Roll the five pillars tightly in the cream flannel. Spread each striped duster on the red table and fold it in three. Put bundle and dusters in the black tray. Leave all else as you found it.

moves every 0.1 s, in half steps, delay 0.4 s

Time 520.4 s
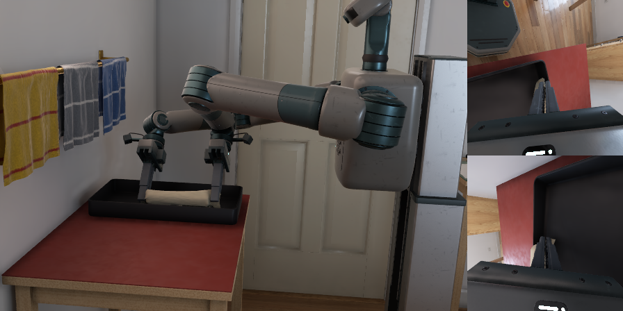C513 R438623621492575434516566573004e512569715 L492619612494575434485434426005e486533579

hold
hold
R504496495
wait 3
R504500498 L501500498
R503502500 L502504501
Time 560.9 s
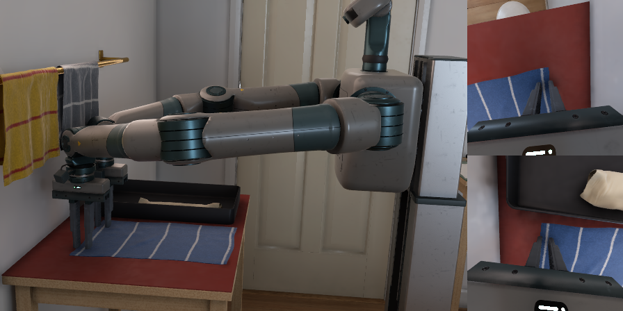C513 R415633595499600500599501489017e492551633 L411633557499600500401499512019e479550507

hold
hold
hold
hold
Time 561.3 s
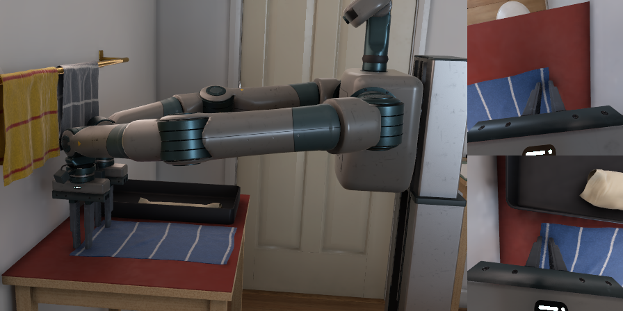C513 R415633595499600500599501489017e491550633 L411633557499600500401499512019e479550507

hold
R506498502 L502500501
R506500502
R506502502 L503504502
R506504502 L503504502
R506504502 L504504501
R506506502
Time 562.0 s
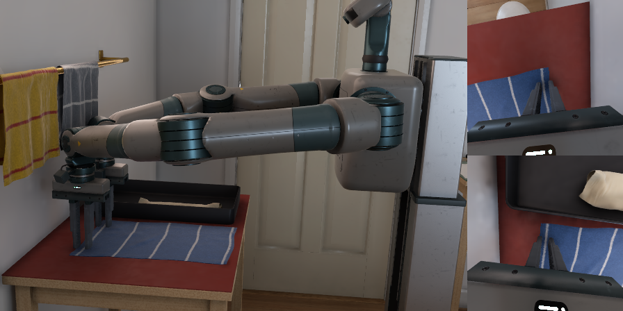C513 R415633596499600500599501489017e491550634 L411633557499600500401499511019e479550507

hold
hold
R506504502500500500497 L502504501498500499496
R508504503 L504504501
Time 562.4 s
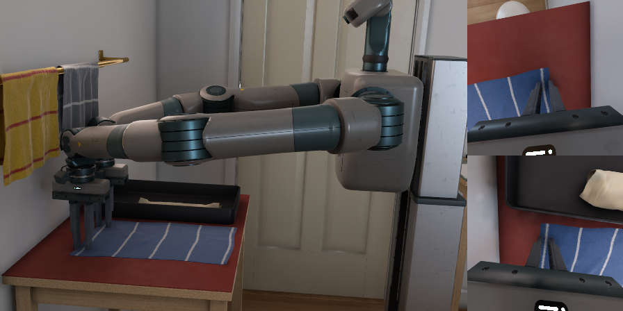C513 R415633596499600500599501489017e491551633 L411633557499600500401499511019e479550507

R509504502500500500496 L506504502500500500491
R510504503 L507504501
R510502503500500500497 L507504501500500500497
R512502501 L508504499
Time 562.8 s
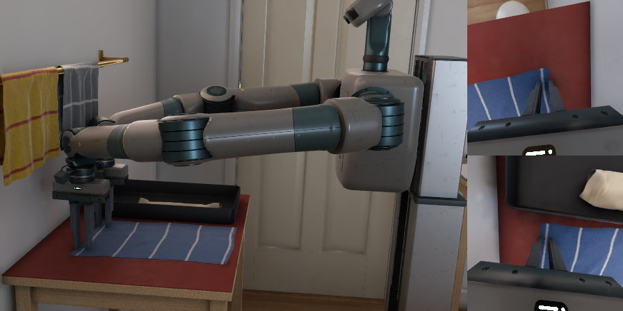C513 R415633596499600500599501489014e491551633 L411633557499600500401499512019e479551507

R512504501500500500495 L508504499498500499495
R512504501 L510504500
R513502503 L510502500
hold
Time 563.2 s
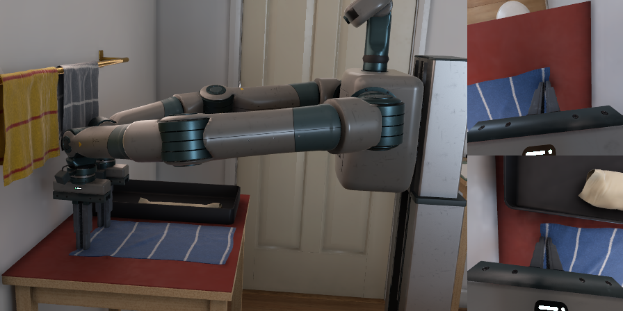C513 R415633595499600500599501489007e491550635 L411633557499600500401499511006e479550507

R510504503 L507504501
hold
R506504502
hold
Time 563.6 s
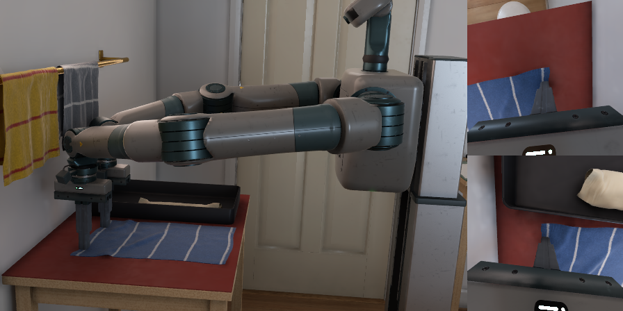C513 R416633595498600500599502489000e491549637 L412633557499600500401499512000e480550506

hold
hold
R508498503500500497500 L504498501501500498500
R509492502500500497516 L503492502500500497516
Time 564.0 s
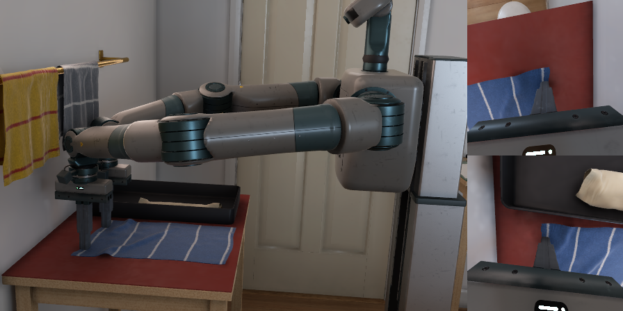C513 R417633595498600500599502489000e491549638 L412633557499600500401499512000e480550506

R512490501 L506488502
R514488501498500499531 L512488501498500499534
R519490502 L517490501500500500500
R522492502500500500504 L521494499500500500504
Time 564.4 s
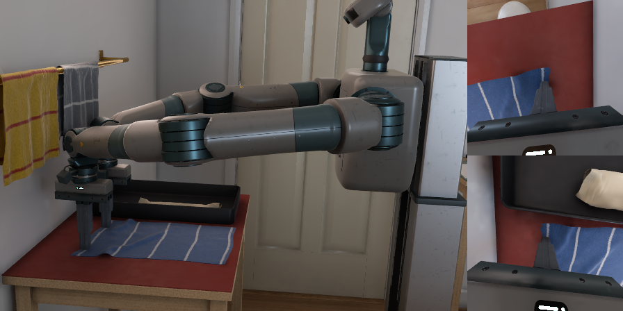C513 R417633595499600500599501488003e491549637 L413633557499600500401499512000e480550506

R520498500 L518498499
R517502501 L514502501
R512504501 L510504500
R509506502 L507506501
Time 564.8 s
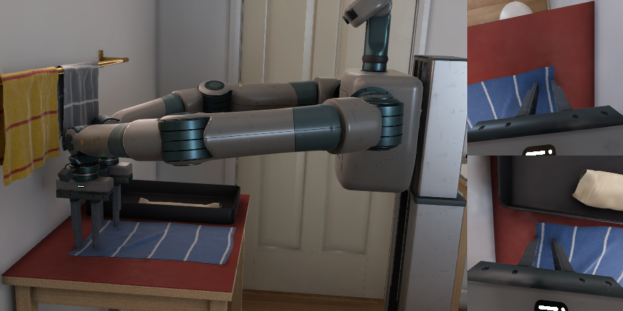C513 R419632595500600500599500489038e490547640 L414632557500600500401500511038e480550505

hold
hold
hold
L502498501
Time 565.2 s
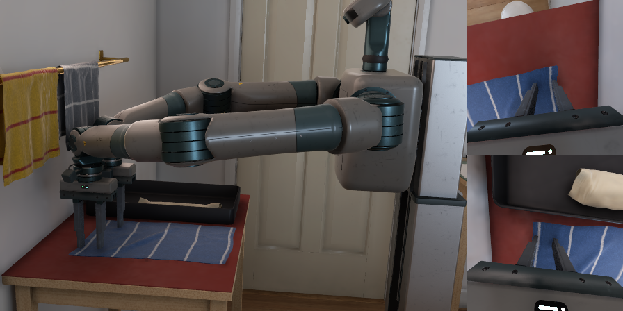C513 R421632595500600500599500489038e490546642 L416632557500600500401500512038e480550503

hold
hold
hold
hold
